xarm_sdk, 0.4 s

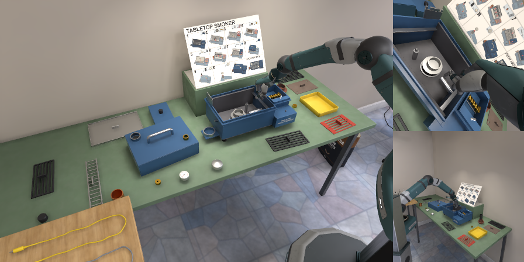R 626 -375 176, -14 3 -99, 86 -50 -13, 0, tips 44 63 110, 21 48 121, 5 41 112. Base. Camera 464 703 960, 32 -65 -69, -91 -42 -3
arm.set_servo_cartesian([625.8, -375.2, 175.7, -172.3, 2.6, 60.1])
arm.set_gripper_position(0)
arm.move_thumb(43.8, 63.2, 109.7)
arm.move_index(21.1, 48.0, 121.0)
arm.move_middle(4.9, 41.2, 112.0)
base.move(0.0, 0.0, 0.0)

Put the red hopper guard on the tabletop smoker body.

arm.set_servo_cartesian([534.1, -413.4, 197.2, -165.1, 3.9, 57.7])
arm.move_thumb(46.0, 63.2, 108.6)
arm.move_index(21.0, 47.8, 120.9)
arm.move_middle(4.9, 41.1, 111.9)
base.move(-0.2, 0.0, 0.0)
